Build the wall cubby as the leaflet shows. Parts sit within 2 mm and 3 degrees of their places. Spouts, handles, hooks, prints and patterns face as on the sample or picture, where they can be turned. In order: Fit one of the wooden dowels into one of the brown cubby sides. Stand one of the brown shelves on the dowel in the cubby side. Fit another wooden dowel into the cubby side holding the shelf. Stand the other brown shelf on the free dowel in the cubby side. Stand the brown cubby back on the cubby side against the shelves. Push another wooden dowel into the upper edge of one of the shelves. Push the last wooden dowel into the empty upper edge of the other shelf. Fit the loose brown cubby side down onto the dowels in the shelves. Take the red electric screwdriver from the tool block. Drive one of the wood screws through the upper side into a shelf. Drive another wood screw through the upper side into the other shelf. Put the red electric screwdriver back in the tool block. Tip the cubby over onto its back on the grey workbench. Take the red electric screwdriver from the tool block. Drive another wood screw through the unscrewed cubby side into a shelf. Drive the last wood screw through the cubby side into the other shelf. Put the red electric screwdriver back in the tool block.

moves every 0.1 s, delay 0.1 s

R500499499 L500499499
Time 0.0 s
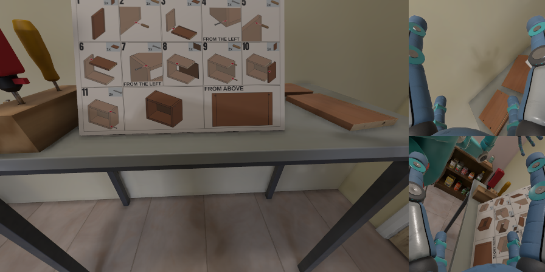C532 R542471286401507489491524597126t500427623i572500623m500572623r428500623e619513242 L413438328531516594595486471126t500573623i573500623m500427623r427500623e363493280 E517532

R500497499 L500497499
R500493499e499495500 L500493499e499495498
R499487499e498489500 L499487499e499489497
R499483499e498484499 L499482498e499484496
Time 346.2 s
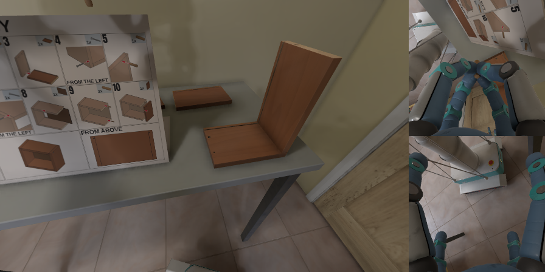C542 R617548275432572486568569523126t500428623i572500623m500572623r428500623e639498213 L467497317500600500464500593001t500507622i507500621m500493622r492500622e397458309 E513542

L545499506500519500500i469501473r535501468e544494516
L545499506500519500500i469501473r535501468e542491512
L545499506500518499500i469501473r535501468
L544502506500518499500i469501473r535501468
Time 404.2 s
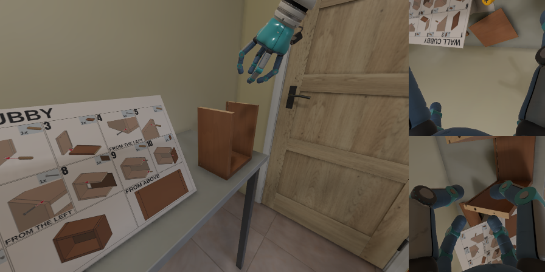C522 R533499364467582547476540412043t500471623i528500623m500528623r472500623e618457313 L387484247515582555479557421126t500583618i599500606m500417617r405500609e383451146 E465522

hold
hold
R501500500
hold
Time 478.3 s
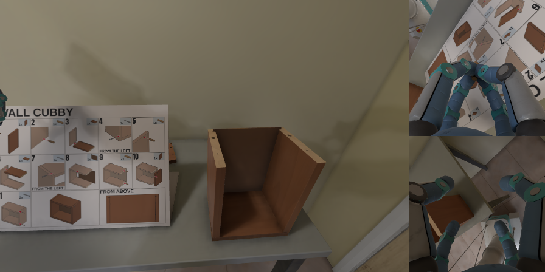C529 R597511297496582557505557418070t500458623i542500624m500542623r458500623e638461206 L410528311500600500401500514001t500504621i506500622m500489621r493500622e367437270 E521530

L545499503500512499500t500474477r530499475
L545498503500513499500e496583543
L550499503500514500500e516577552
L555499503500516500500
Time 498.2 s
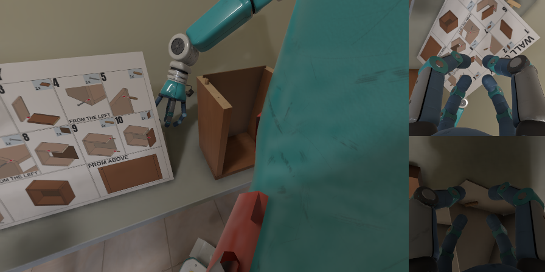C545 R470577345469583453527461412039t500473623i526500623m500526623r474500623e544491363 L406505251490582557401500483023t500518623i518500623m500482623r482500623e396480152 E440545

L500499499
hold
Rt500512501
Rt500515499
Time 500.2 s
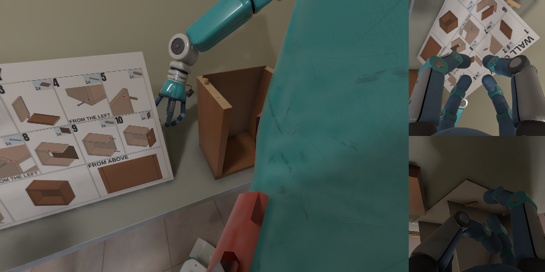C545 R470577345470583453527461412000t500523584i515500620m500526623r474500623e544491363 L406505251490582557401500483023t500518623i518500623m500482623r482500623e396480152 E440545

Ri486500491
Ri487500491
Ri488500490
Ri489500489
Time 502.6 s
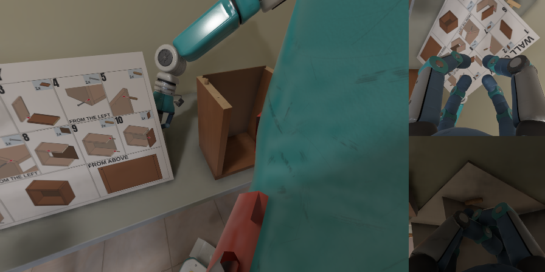C545 R459582334470583453527461412000t500524583i488500599m500514623r487500623e534496360 L406505251490582557401500483023t500518623i518500623m500482623r482500623e396480152 E440545

R486505482
R489504483
R492503486
R496504491
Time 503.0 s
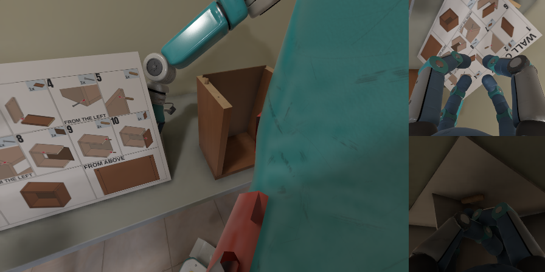C545 R454584327470583453527461412000t500524583i488500599m500514623r487500623e529499359 L406505251490582557401500483023t500518623i518500623m500482623r482500623e396480152 E440545

R498506496r499500500
R500508499
R501507500
hold
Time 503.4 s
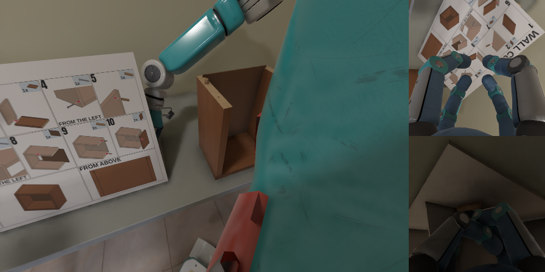C545 R453587326469583453527461412000t500524583i488500599m500514623r486500623e528501357 L406505251490582557401500483023t500518623i518500623m500482623r482500623e396480152 E440545

Rm500499500
Rm500498500
hold
Rr501500500
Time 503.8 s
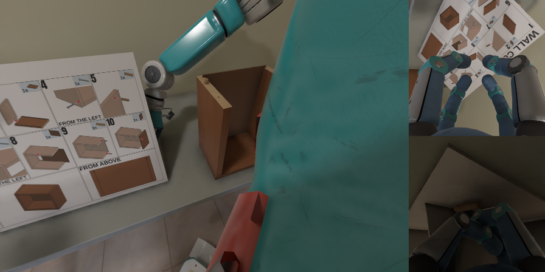C545 R453587326469583453527460412000t500524582i488500599m500514623r486500623e528501357 L406505251490582557401500483023t500518623i518500623m500482623r482500623e396480152 E440545

R502498498m500497499
R503496497
R503497495
R503501495m500501500
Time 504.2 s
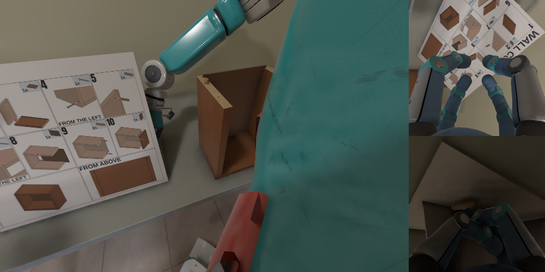C545 R454587325470583453527461412000t500524583i488500599m500512623r487500623e529500358 L406505251490582557401500483023t500518623i518500623m500482623r482500623e396480152 E440545

R502502499r499500500
R500501503
R499501506m500502501
R498500507m500501501
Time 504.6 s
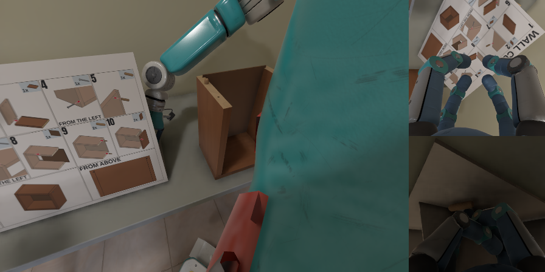C545 R454587325469583453527461412000t500524583i488500599m500514623r486500623e528501357 L406505251490582557401500483023t500518623i518500623m500482623r482500623e396480152 E440545

R499500507r500500501
R499500506m500497500
R498500506m500494498
R498501507m500492497r501500500
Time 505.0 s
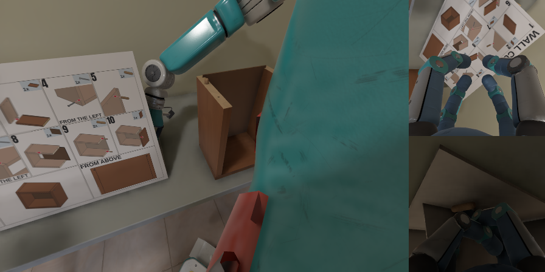C545 R453587328469583453527461412000t500524582i488500599m500516625r486500624e528501357 L406505251490582557401500483023t500518623i518500623m500482623r482500623e396480152 E440545

R499501507
R499501507m500498498
Rm500498498r501500498
Rm500498498
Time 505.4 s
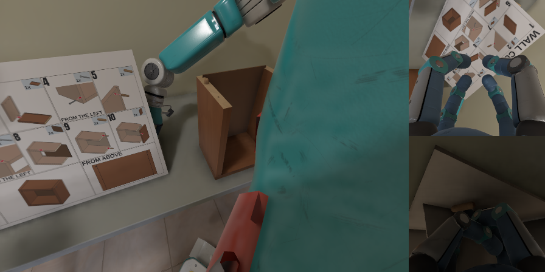C545 R452587330469583453527460412000t500524583i488500599m500513623r486500623e528502357 L406505251490582557401500483023t500518623i518500623m500482623r482500623e396480152 E440545

Rr502500498
Rm500499500
Rm500499501r501500500
R503500499r501500501
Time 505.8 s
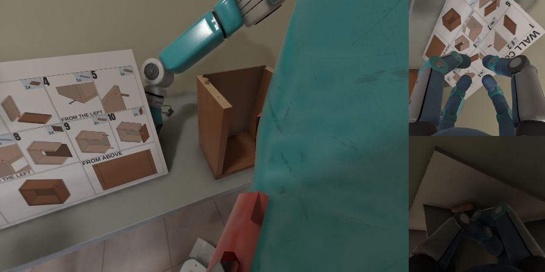C545 R452587330469583453527461412000t500524582i488500599m500513623r488500622e528502357 L406505251490582557401500483023t500518623i518500623m500482623r482500623e396480152 E440545

R505500497m500498501r500500501
R506500496m500499501r499500501
R507501496m500500502e501498501
R507501496m500502502e501498501
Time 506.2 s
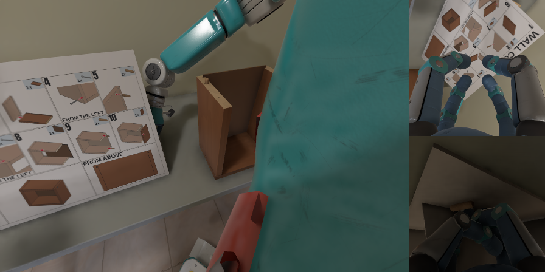C545 R454587329469583453527461412000t500524583i488500599m500512623r487500623e529501357 L406505251490582557401500483023t500518623i518500623m500482623r482500623e396480152 E440545

R507501495m500504502e502499501
R506501495m500505501e502500501
R506501495e502500501
R506501495m500504500e502501500
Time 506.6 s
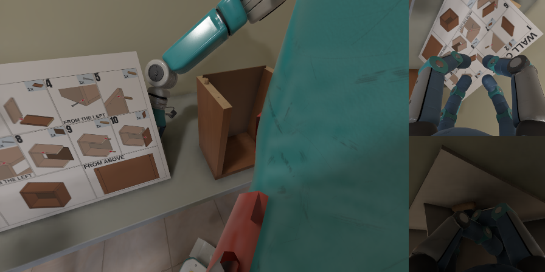C545 R456587327469583453527461412000t500524583i487500598m500515624r487500623e530500358 L406505251490582557401500483023t500518623i518500623m500482623r482500623e396480152 E440545

R506500496m500503499e502498501
R505498497m500501499
R503496498m500498499
Rm500497500r502500499
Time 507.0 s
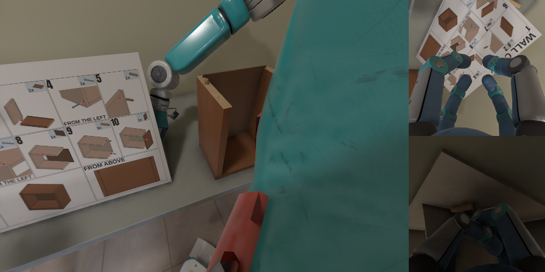C545 R457587326470583453527461412000t500524582i488500599m500516623r486500623e531499359 L406505251490582557401500483023t500518623i518500623m500482623r482500623e396480152 E440545

hold
Rr501500500
hold
R500498500r499500500
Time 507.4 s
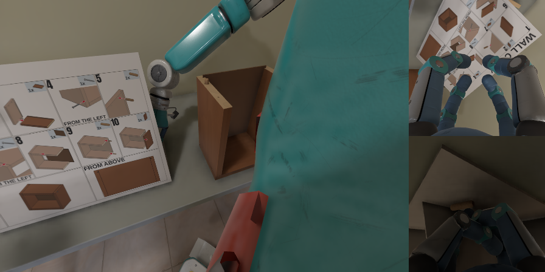C545 R457587326470583453527461412000t500524583i487500598m500514623r487500623e531499359 L406505251490582557401500483023t500518623i518500623m500482623r482500623e396480152 E440545

R500498502
R499499504
R499500505
R499499505
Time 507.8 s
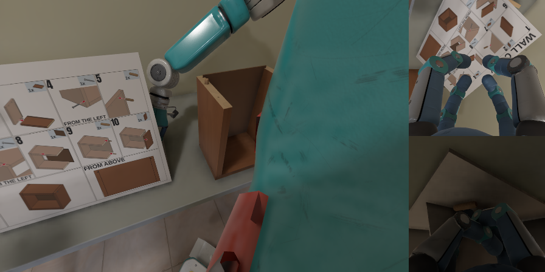C545 R457587327470583453527461412000t500524582i487500599m500514623r486500623e531499358 L406505251490582557401500483023t500518623i518500623m500482623r482500623e396480152 E440545

R499498505
R499499505
R499499505
R499499505
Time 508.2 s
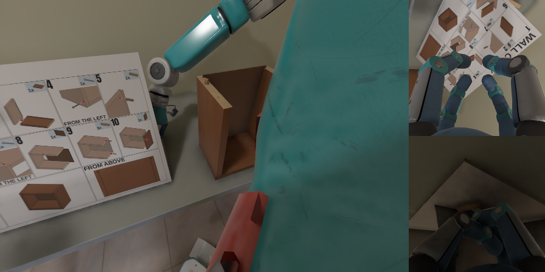C545 R456587330470583453527461412000t500524583i487500599m500514623r486500623e531500358 L406505251490582557401500483023t500518623i518500623m500482623r482500623e396480152 E440545

R499498503
hold
hold
hold
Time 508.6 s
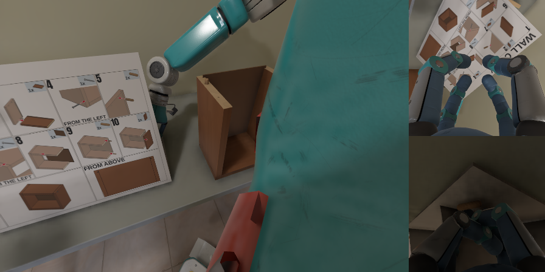C545 R456586331470583453527461412000t500524583i487500598m500514623r486500623e530500358 L406505251490582557401500483023t500518623i518500623m500482623r482500623e396480152 E440545

R499499501
R499500503
R498499505
R499499505
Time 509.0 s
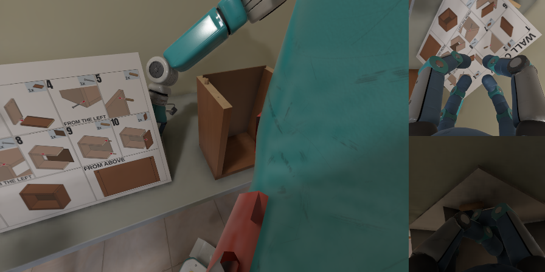C545 R455587332470583453527461412000t500524582i487500599m500514623r486500623e530500358 L406505251490582557401500483023t500518623i518500623m500482623r482500623e396480152 E440545

R499499505
R499499505
R500499505
R502499505
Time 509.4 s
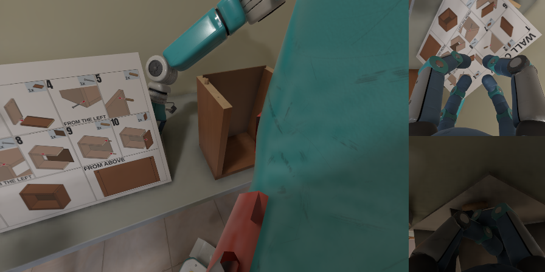C545 R454587334470583453527461412000t500524583i487500598m500514623r486500623e530501358 L406505251490582557401500483023t500518623i518500623m500482623r482500623e396480152 E440545

R503498505
R503498505
R502499503
hold
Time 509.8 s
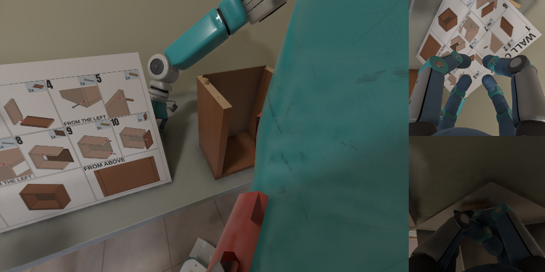C545 R455587336469583453527461412000t500524582i487500599m500514623r486500623e530501358 L406505251490582557401500483023t500518623i518500623m500482623r482500623e396480152 E440545

hold
hold
R502499502
R503499504
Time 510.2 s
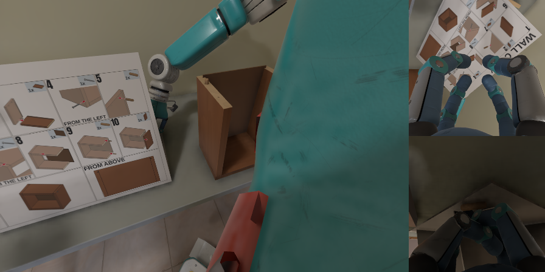C545 R455587337470583453527461412000t500524583i487500599m500514623r486500623e531501358 L406505251490582557401500483023t500518623i518500623m500482623r482500623e396480152 E440545

R503498506
R503498505
R503499505
R503499505
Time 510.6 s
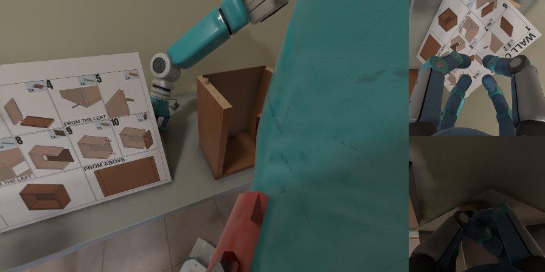C545 R457587339469583453527461412000t500524583i487500598m500514623r486500623e532501358 L406505251490582557401500483023t500518623i518500623m500482623r482500623e396480152 E440545

R503498505
R503499505
R503499505
R503499504
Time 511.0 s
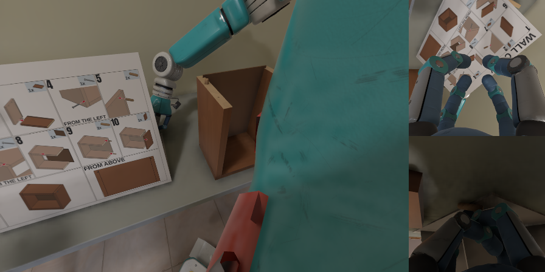C545 R458587342470583453527461412000t500524582i487500599m500514623r486500623e532501358 L406505251490582557401500483023t500518623i518500623m500482623r482500623e396480152 E440545

hold
hold
hold
hold
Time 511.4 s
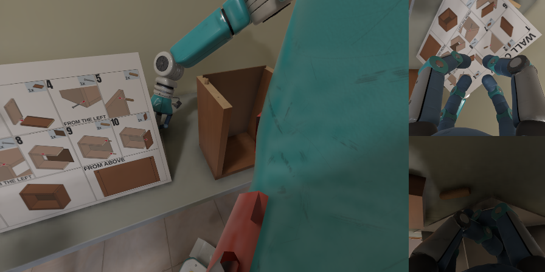C545 R458587342469583453527461412000t500524583i487500598m500514623r486500623e533501358 L406505251490582557401500483023t500518623i518500623m500482623r482500623e396480152 E440545

hold
hold
hold
R501498502500504500500
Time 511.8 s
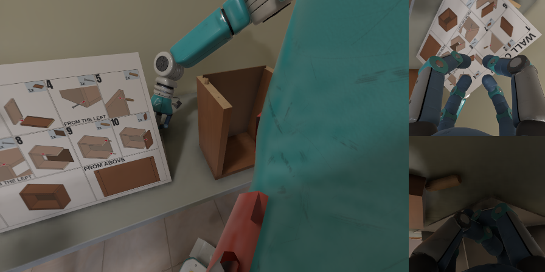C545 R458587342469583453527461412000t500524582i487500599m500514623r486500623e533501358 L406505251490582557401500483023t500518623i518500623m500482623r482500623e396480152 E440545

R501499503500508499500
R502499504501510499500
R502499504501511500500e505493504
R502499503501511500500
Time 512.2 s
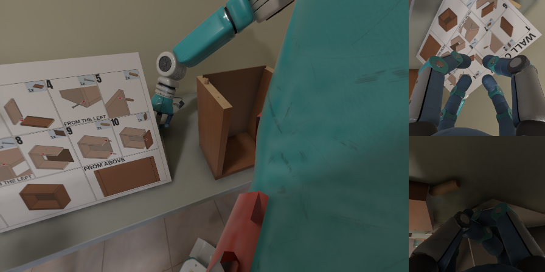C545 R458587344463584460512461409000t500524583i487500599m500514623r486500623e535499359 L406505251490582557401500483023t500518623i518500623m500482623r482500623e396480152 E440545

R501498504501511499500
R501498504501511499500
R501499504501511499500
R501499504501511500500
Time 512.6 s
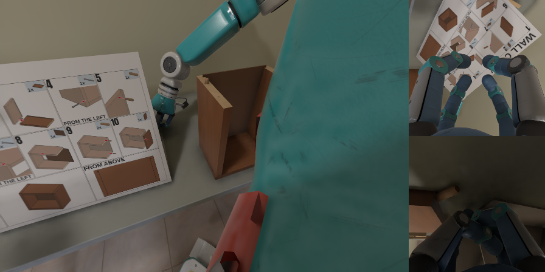C545 R458587346459585466498462407000t500524583i487500598m500514623r486500623e536496361 L406505251490582557401500483023t500518623i518500623m500482623r482500623e396480152 E440545

R501499503500511500500
R501499503500511499500
R502499504501510499500
R503499507501507500500
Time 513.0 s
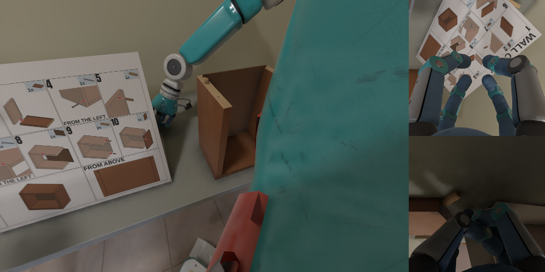C545 R459587348455586475482463409000t500524582i487500599m500514623r486500623e537494361 L406505251490582557401500483023t500518623i518500623m500482623r482500623e396480152 E440545

R505500508500504500500
R506501508
R505500507
R505499506
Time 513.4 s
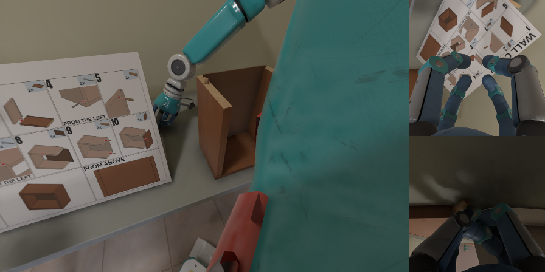C545 R460588351454586476480463409000t500524583i487500598m500514623r486500623e539494361 L406505251490582557401500483023t500518623i518500623m500482623r482500623e396480152 E440545

R506499504
R507499503m500499500
R507499503
R507499503m500498500
